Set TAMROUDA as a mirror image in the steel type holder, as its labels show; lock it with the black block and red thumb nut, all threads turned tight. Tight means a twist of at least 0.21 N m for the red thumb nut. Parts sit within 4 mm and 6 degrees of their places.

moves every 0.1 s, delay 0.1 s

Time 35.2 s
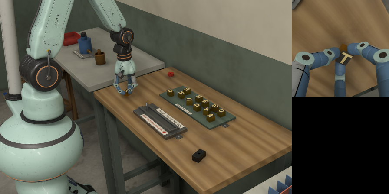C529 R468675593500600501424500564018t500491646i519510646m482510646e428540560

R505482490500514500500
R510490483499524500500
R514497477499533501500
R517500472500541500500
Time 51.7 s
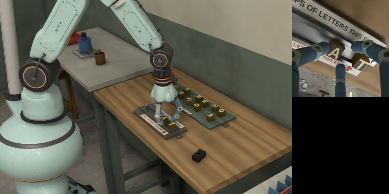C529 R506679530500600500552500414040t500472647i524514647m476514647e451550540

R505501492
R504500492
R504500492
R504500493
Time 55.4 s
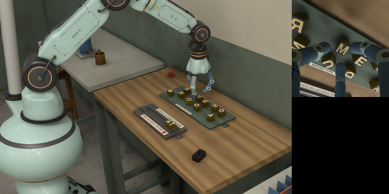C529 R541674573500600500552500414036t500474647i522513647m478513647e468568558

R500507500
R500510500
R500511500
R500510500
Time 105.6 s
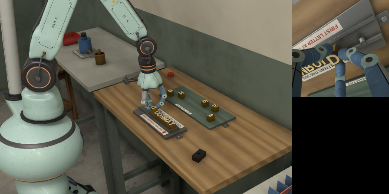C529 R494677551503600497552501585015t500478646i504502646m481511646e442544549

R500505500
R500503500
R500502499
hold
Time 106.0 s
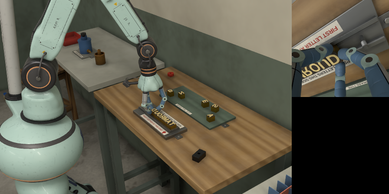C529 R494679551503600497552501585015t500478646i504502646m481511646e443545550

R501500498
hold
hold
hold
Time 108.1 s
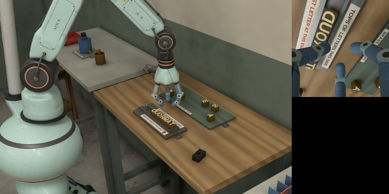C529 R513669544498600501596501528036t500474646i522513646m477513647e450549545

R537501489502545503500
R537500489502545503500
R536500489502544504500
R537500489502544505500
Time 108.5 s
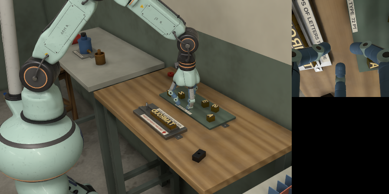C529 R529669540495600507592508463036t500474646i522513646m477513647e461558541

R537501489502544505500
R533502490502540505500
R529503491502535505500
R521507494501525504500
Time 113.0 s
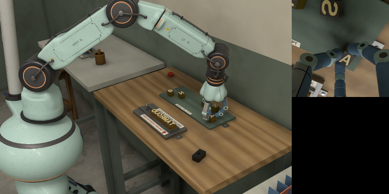C529 R548680535493599516540517410015t500495645i519510646m482510646e477576535

R499478500
R497472501
R490477504500499500500
R481486507
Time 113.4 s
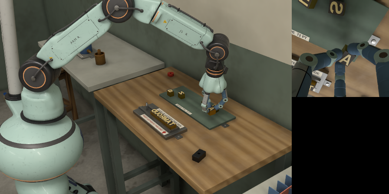C529 R547670535494599516540517410015t500495645i519510646m482510646e474572536

R469493512499498500500
R459497516499497500500
R453499519499496500500
R451499519498497500500
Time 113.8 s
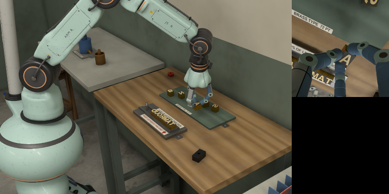C529 R529668541494599514544516412015t500495645i519510646m482510646e462558540

R449499519498497500500
R450499519499497500500
R450499519499496501500
R452500519499496501500
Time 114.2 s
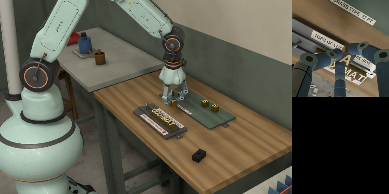C529 R507668549494599512548513414015t500495645i519510646m482510646e447547545

R459501516499497500500
R467503513t500503498i491497496m509497496
R478506508500499501500
R489509504500499501500
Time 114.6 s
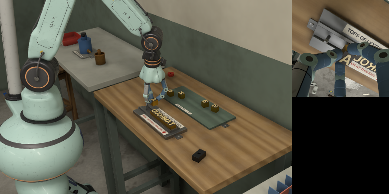C529 R492670555494599510551512415015t500495645i519510646m482510646e439543547

R496509502
R499507501
R500503500
hold
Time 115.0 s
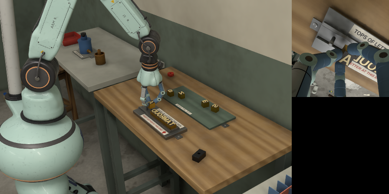C529 R491673555493599510552512415015t500495645i519510646m482509646e440543547

hold
R500500500499500499500
R500502500498500499500
R499503500497501499500t500502499m510497496
R499505500497501498500
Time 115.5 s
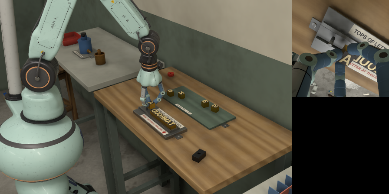C529 R491673555494599508551510415015t500495645i519510646m482509646e440543548

R500507500
R500508500499500499500i491498496
R500507500
R500505500
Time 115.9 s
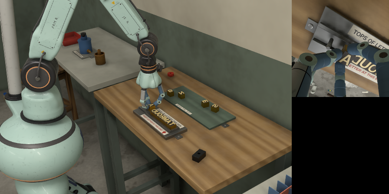C529 R491676555496600506551507414015t500495645i519510646m482509646e441544549

R500503500
R500503500
R500503499
R500503499t500502500
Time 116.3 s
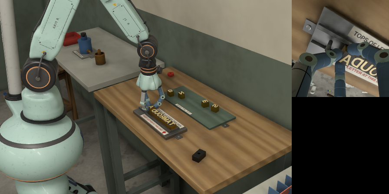C529 R491678555496600506551507414015t500495645i519510646m482509646e443545549

R500503499
R501503499
Rt500502499
hold
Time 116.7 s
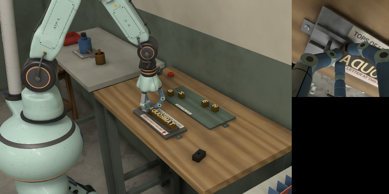C529 R491679555496600506551507414015t500495646i519510646m482509646e444546549

hold
R501501498t500501499i495499498m505499498
R502501496t500500501i500500501m501500500
R503501494t500498500i502502500m498502500
R504501493t500497499i503503500m496503500
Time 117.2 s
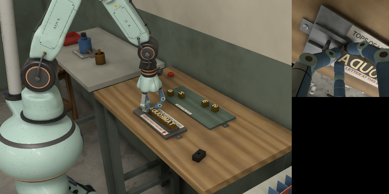C529 R491679554496600506551507414018t500492647i520509646m481508646e444546549

R504501493t500487498i508507500m491506500
R504500494t500485497i509507500m492506500
R503495496t500486497i505504500m498503500
R501488498t500489498i499500500m504499500
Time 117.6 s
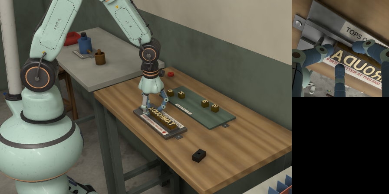C529 R493679551496600506551507414040t500477645i527516646m474514646e445546548

R500481499t500493500i495497500
R501477498500502500500t500495501i500500501m501500500
R505482490499506501500t500503501i497498499m503498498
R510491481499510501500t500501501i501500500m496502500
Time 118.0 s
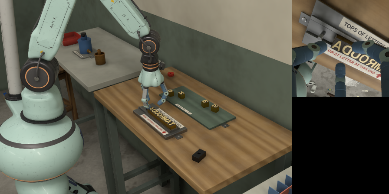C529 R494670549496600506548507412042t500468645i526515646m478513646e439543546

R516497470499515501500t500499501m497502500
R521499461499519500500t500500501i501501501m496502501
R523500455499523500500
R525501452498525501500
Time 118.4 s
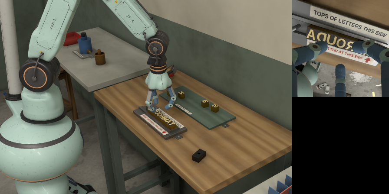C529 R503669533497600506521506403044t500470646i526515647m475515646e444545541

R525501452498525501500
R526501452497525500500
R525500453497524500500
R524500453497524500500
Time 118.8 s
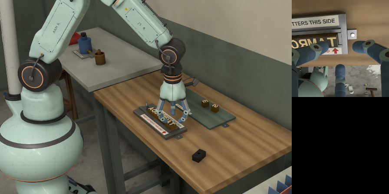C529 R513669515498600504488504401043t500470646i526515647m474515646e451549534

R525501453497524499500
R525501453497524499500
R523504456498523500500
R521508460498521500500
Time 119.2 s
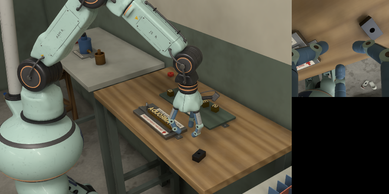C529 R525670492499600502450501414043t500470646i526515647m474515646e461559522

R516513470498515499500
R511516479498510499500
R506515490498505499500
R502510497
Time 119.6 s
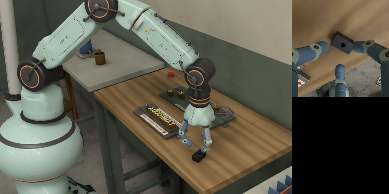C529 R531676483499600500436500423043t500470646i526515647m474515646e466567516

R500504500500500500500
hold
hold
hold
R500502501500501499500
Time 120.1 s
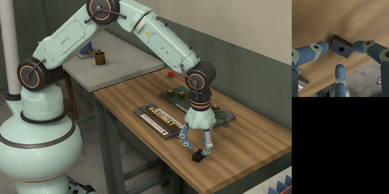C529 R531677483499600500436500423043t500470646i526515647m474515646e467567516

R500504501500502499500
R500507501500502500500
R500509502500502500500
R500510501
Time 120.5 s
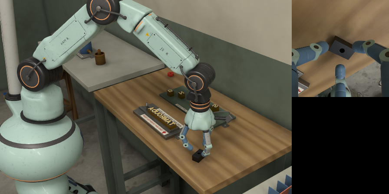C529 R531679483500600500434500425043t500470646i526515647m474515646e467568516

R500510501
R500508500
R500504500
R500502500
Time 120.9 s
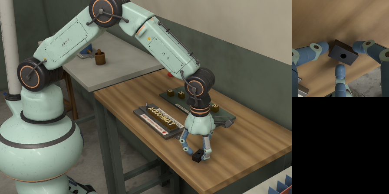C529 R531683483500600500433500425043t500470646i526515647m474515646e469569516

Rt500505500i495497500m504498500
hold
Rt500505500m504498500
Rt500505500i495497500m504498500
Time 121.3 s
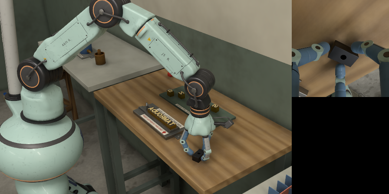C529 R531683483500600500433500425037t500474646i523513647m477513646e469570516

Rt500505500i495497500m504498500
Rt500500501i495497500m504498500
Rt500499500i499500499m504498500
Rt500503499i495497498m503498499
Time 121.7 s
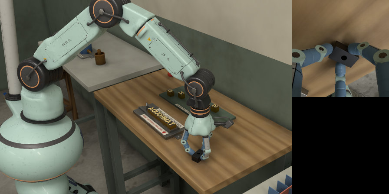C529 R531683483500600500433500425028t500478647i519511647m481511647e469570516

Rt500508497i491495496m507496496
Ri491495496m507496496
Rm507496496
Rt500505498m508497497
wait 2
R500493500
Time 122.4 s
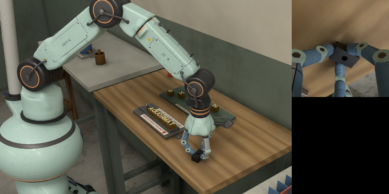C529 R531683483500600500433500425026t500480646i518510646m481510646e469570516

R500486500
R500476500i491497496
R500468501500499500500
R496471507500497500500t500505498i490497496m509497497
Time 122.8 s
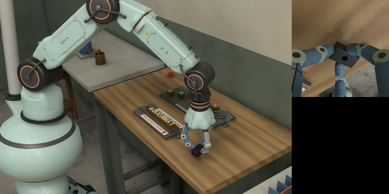C529 R531674483500600500434500425025t500480646i518510646m481510646e465565517

R492479514500493500500t500506498i489496496m510496496
R487489525500488500500t500507497i488496494m512496495
R482496535500484500500
R478499542500480500500
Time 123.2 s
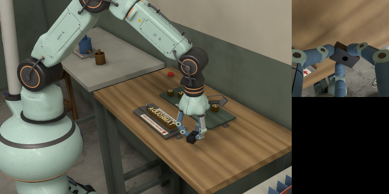C529 R526668492501600500444500417025t500481646i518510646m481510646e461559521

R475499546500478500500t500505498i488495495
R474499548500477500500
R474499548500477500500
R475499548500478500500
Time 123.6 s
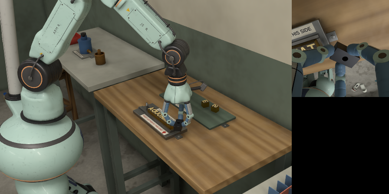C529 R514668514502600499479500402025t500481646i518510646m481511646e450549534

R475499547500478500500
R475499547500477500500
R475499547500478501500i487496495m513496495
R474500548500478501500
